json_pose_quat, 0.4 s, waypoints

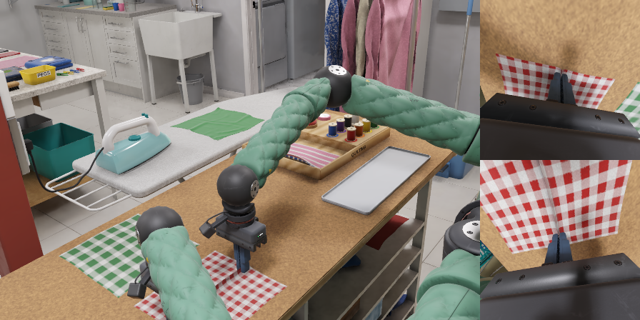R 539 372 16, 0 0 -100, 100 -6 0, 2. L 552 584 15, 0 0 -100, 100 -6 0, 2. Base. Camera -46 1071 706, 58 -70 -42, -79 -61 -5
{"right": {"position": [0.539, 0.372, 0.016], "rotation": [0.002, 0.728, 0.686, 0.000], "gripper": 0.002}, "left": {"position": [0.552, 0.584, 0.015], "rotation": [0.000, 0.730, 0.684, -0.002], "gripper": 0.002}, "base": [0.000, 0.000, 0.000]}

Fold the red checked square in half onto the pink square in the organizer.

{"right": {"position": [0.538, 0.371, 0.051], "rotation": [0.003, 0.727, 0.686, 0.000], "gripper": 0.004}, "left": {"position": [0.551, 0.584, 0.051], "rotation": [-0.002, 0.727, 0.687, 0.000], "gripper": 0.006}}
